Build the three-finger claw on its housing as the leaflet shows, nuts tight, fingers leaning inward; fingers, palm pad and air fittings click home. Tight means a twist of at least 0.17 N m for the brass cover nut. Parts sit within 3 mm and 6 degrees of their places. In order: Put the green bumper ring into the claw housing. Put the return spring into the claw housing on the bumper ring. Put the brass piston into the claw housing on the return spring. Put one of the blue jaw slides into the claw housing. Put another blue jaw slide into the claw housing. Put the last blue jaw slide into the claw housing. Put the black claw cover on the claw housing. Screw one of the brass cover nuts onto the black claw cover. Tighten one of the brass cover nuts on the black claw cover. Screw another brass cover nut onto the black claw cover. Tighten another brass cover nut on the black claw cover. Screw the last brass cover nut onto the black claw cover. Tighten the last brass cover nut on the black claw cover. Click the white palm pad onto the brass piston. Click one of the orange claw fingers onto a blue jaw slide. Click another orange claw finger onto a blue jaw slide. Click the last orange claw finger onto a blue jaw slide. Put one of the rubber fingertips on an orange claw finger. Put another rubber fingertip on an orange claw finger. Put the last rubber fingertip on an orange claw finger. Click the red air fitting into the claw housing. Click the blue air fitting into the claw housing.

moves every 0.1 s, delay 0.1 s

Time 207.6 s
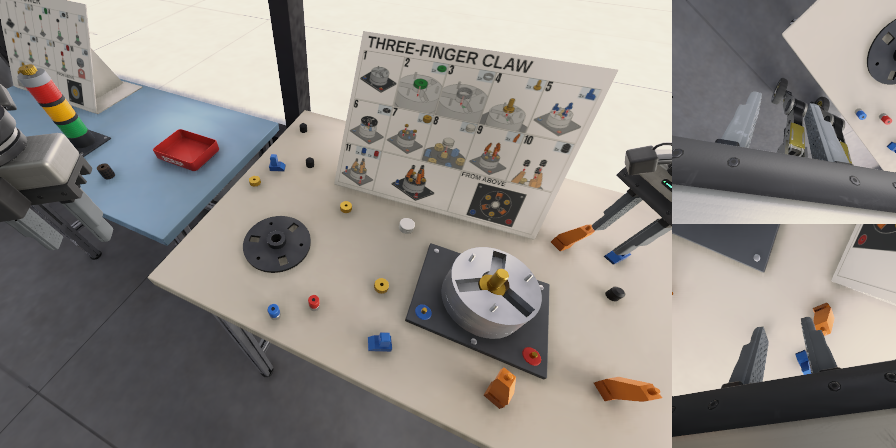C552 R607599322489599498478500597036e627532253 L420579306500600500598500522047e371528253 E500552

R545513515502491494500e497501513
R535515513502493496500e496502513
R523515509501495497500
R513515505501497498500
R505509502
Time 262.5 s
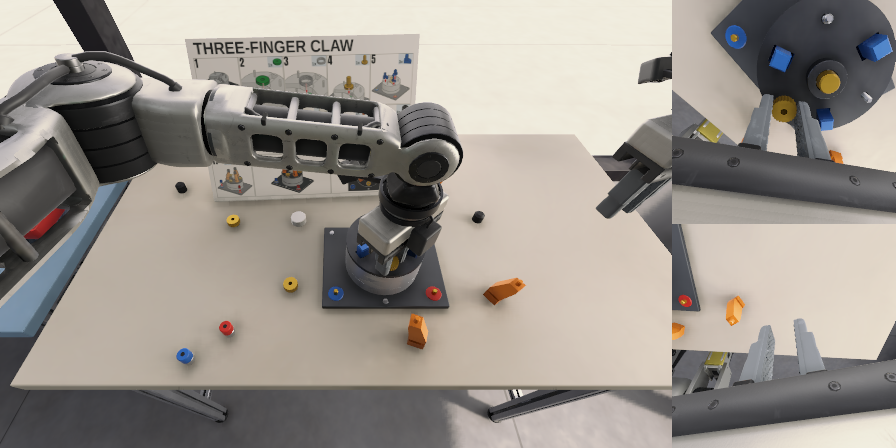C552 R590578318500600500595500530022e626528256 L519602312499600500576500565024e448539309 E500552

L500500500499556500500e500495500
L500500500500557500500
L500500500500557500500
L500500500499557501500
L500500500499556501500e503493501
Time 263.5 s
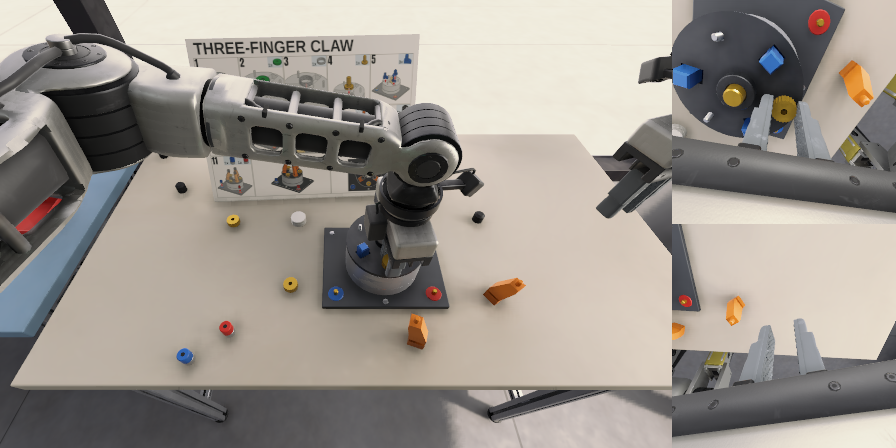C552 R590578318500600500595500530022e626528255 L519602312499600500512500401024e448536309 E500552

L500500500499556500500
L500500500500556500500e500497500
L500500500500557500500
L500500500499557500500
L500500500499557500500e501497500
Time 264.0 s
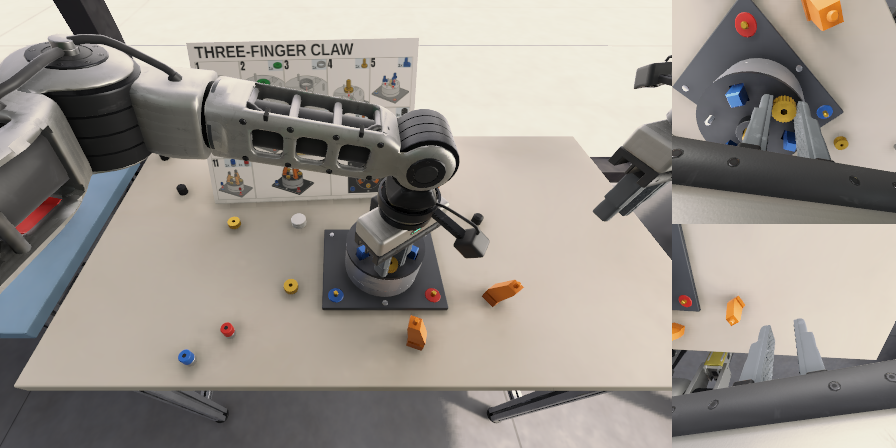C552 R590579318500600500595500530022e626529256 L519604312500600500412500452024e448536309 E500552

L500500500500557500500
L500500500500556500500
L500500500500556500500
L500500500500557500500
L500500500500557500500e502496501
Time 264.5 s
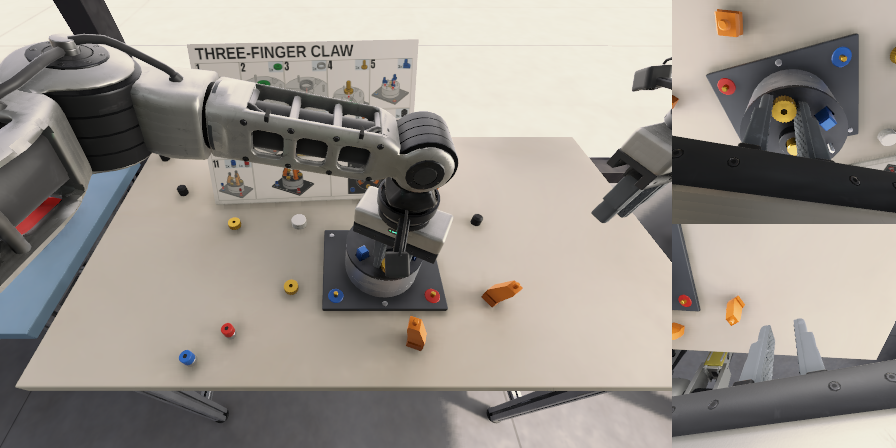C552 R590580318500600500595500530022e626529255 L519605312500600500417500555024e448536309 E500552

Re499504501 L500500500500550500500
L500500500500539500500
L500500500500524500500
L500500500500510500500
hold
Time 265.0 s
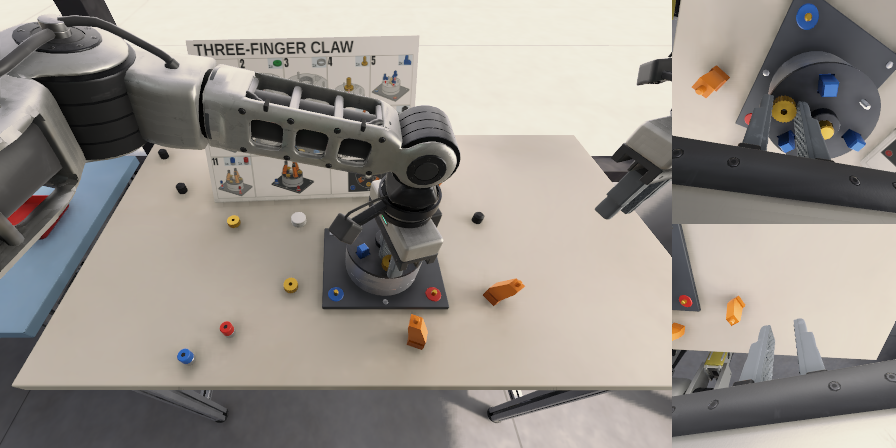C552 R590578318500600500595500530022e626528256 L519603312500600500474500596024e449533309 E500552

hold
L500500500500500501510
L500500500500500501508
L500500500500500500500
hold
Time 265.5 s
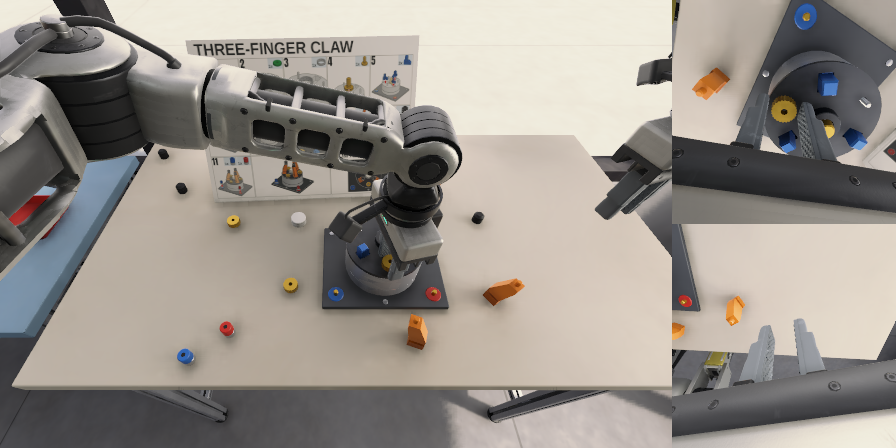C552 R590578318500600500595500530022e626528255 L519603312499600500475500597032e449533309 E500552

L500500500500497500500
L500500500500485500500
L500500500500470500500
L500500500500456500500
L500500500501447500500e500500500
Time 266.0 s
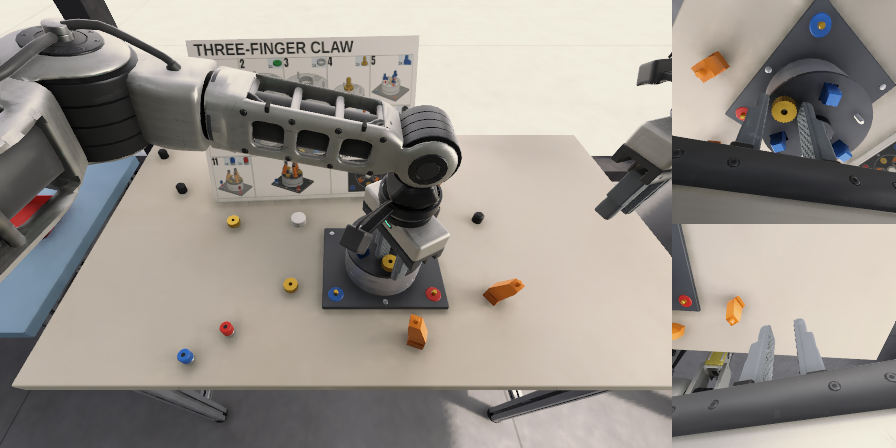C552 R590578318500600500595500530022e626528255 L519603312499600500445500583032e449534309 E500552

L500500500501444500500
L500500500500444500500
L500500500500444500500e500501500
L500500500501443500500
L500500500501443500500
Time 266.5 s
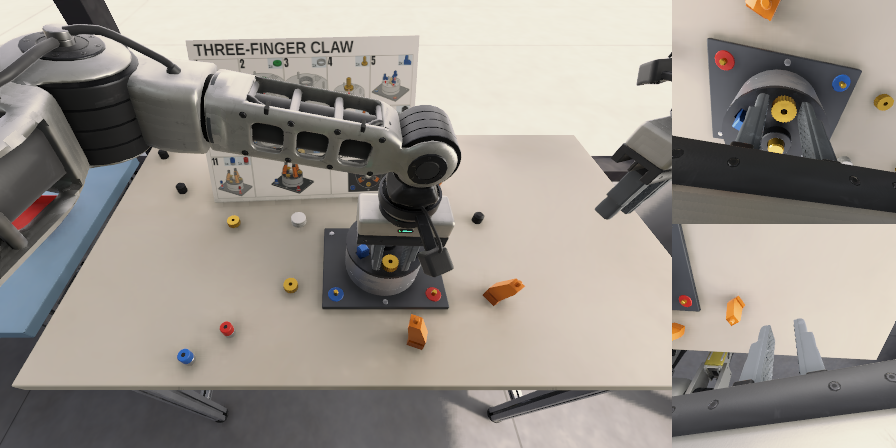C552 R590578318500600500595500530022e626528255 L519603312499600500400499492032e448535309 E500552

L500501500500444500500e500501500
L500500500500444500500
L500500500500443500500
L500500499500443500500
L500500500501444500500e501500500
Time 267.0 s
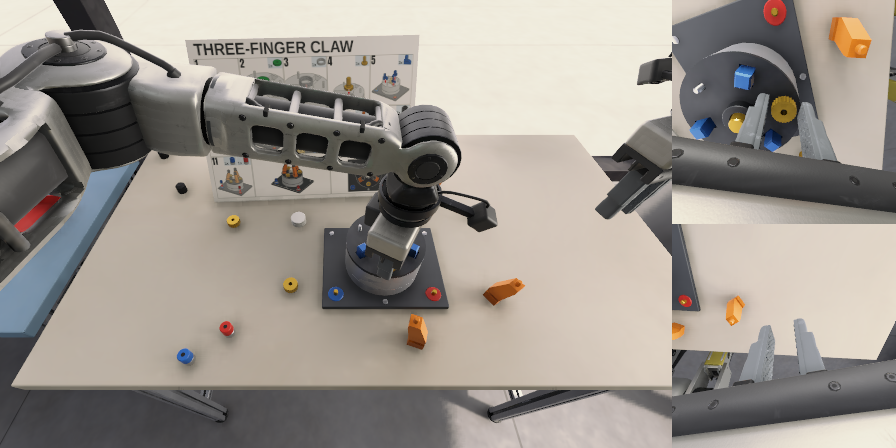C552 R590578318500600500595500530022e626528255 L519603312499600500461500408032e448535309 E500552

L500500500501444500500
L500500500500443500500
L500500500500443500500
L500500500500444500500e500500500
L500500500500444500500
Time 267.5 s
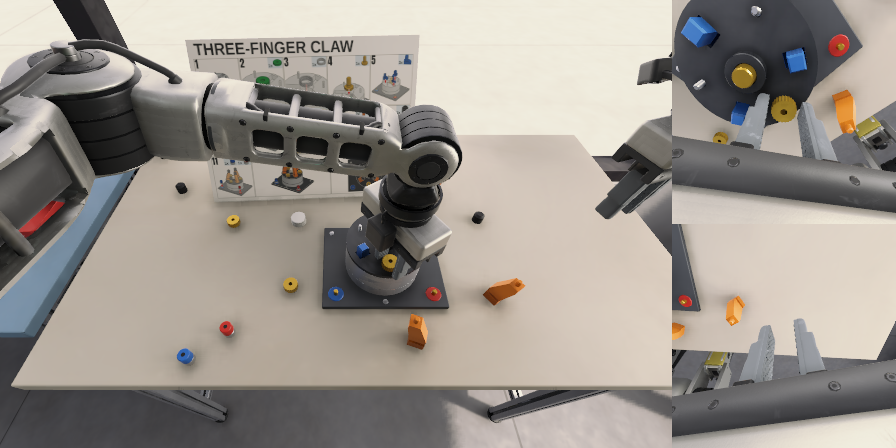C552 R590578318500600500595500530022e626528255 L519603312499600500554501416032e448537309 E500552

L500500500501443500500
L500500500501443500500
L500500500500444500500
L500500500500444500500e500502500
L500500500501443500500
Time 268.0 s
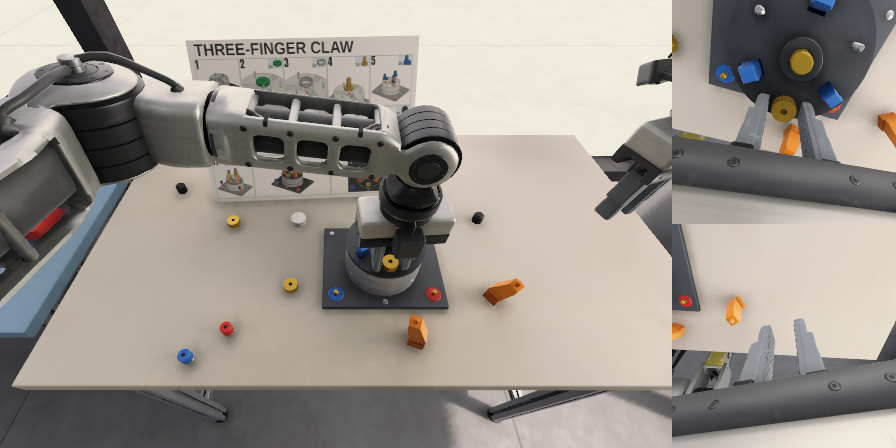C552 R590578318500600500595500530022e626528255 L519603312499600500598501519032e448539309 E500552

L501500500501443500500
L500500500500446499500
L500500500500456499500
L500500500501468500468e500499500
L500500499500483500500
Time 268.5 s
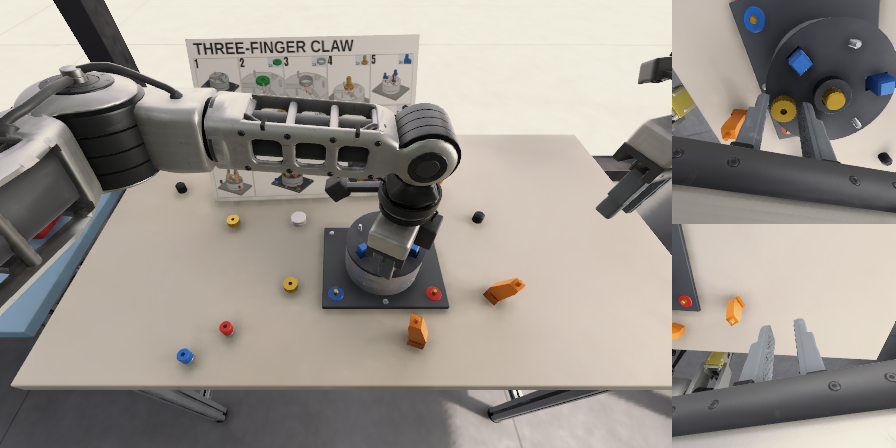C552 R590578318500600500595500530022e626528255 L519603312500600500541500591032e447542308 E500552

L500500500500495500500
L500500500
L500500500500503500500
L500500500500515500500
L500500500500530500500
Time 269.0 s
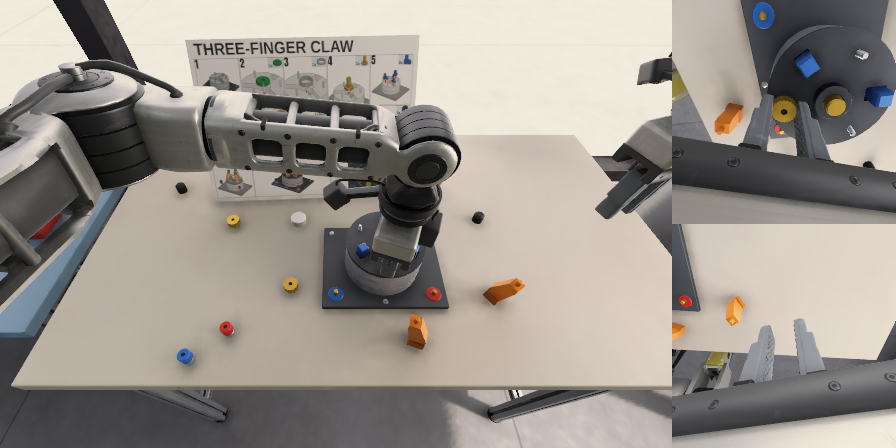C552 R590578318500600500595500530022e626528255 L519603312500600500534500594023e447541308 E500552

L500500500500544500500
L500500500500553500500
L500500500500556501500e502492501
L500500500500556501500
L500500500499556500500
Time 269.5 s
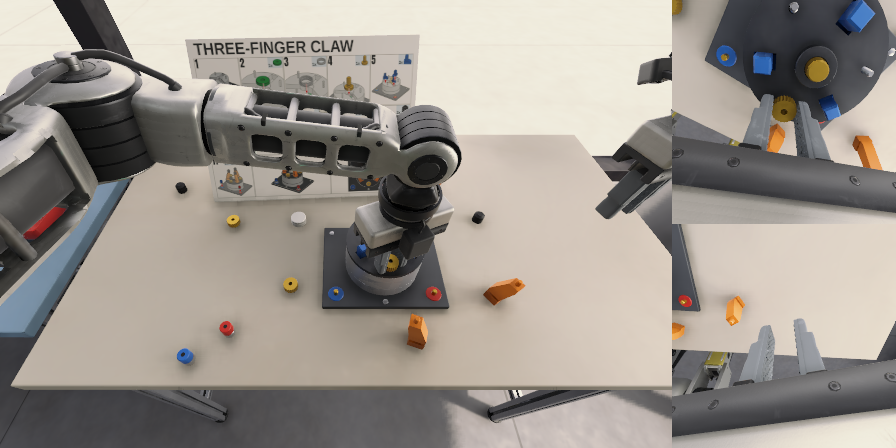C552 R590578318500600500595500530022e626528255 L519603312500600501596500528023e448539309 E500552

L500500500499557501500
L500500500500557501500e502496500
L500500500500557500500
L500500500500556500500e501495500
L500500500500556501500
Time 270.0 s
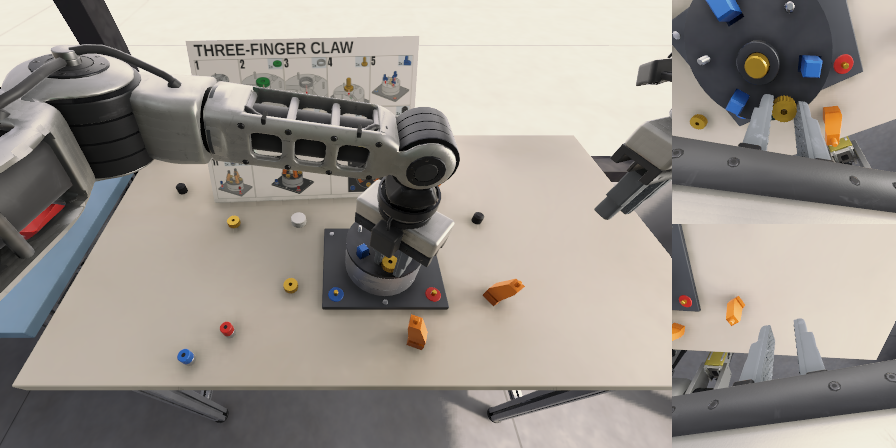C552 R590579318500600500595500530022e626528255 L519603312500600500577500436023e448538309 E500552

L501500500500557501500
L501500500499557500500
L500500500499557500500e502494501
L500500500500557500500
L500500500500556500500
